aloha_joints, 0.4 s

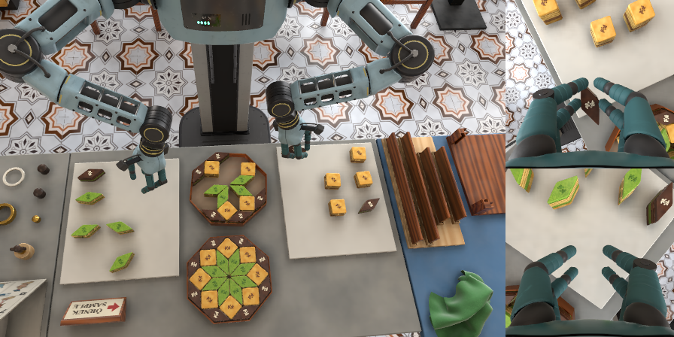R joints 89 49 -119 121 -124 80 45, 414 -233 839, 23 -30 -93, -80 -60 -1, 36, tips 19 -26 131, 19 26 131, -19 26 131, -19 -26 131. L joints 81 46 -111 130 -124 95 65, 346 207 852, 17 36 -92, 91 -42 0, 6, tips 19 13 128, 19 -9 127, -19 -20 131, -19 21 131. Torso joints 706. Base. Camera 823 -18 1808, -40 8 -91, 7 100 6
[1.413, 0.804, -1.939, 2.274, -2.156, 1.658, 1.130, 0.05, 0.019, 0.013, 0.128, 0.019, -0.009, 0.127, -0.019, -0.020, 0.131, -0.019, 0.021, 0.131, 1.560, 0.853, -2.076, 2.119, -2.173, 1.399, 0.777, 0.32, 0.019, -0.026, 0.131, 0.019, 0.026, 0.131, -0.019, 0.026, 0.131, -0.019, -0.026, 0.131, 0.706, 0.000, 0.000, 0.000]

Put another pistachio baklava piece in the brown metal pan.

[1.401, 0.461, -1.913, 2.159, -2.138, 1.665, 1.055, 0.05, 0.019, 0.012, 0.128, 0.019, -0.009, 0.127, -0.019, -0.008, 0.126, -0.019, 0.009, 0.127, 1.622, 1.165, -2.133, 2.050, -2.204, 1.258, 0.483, 0.32, 0.019, -0.026, 0.131, 0.019, 0.026, 0.131, -0.019, 0.026, 0.131, -0.019, -0.026, 0.131, 0.704, 0.000, 0.000, 0.000]
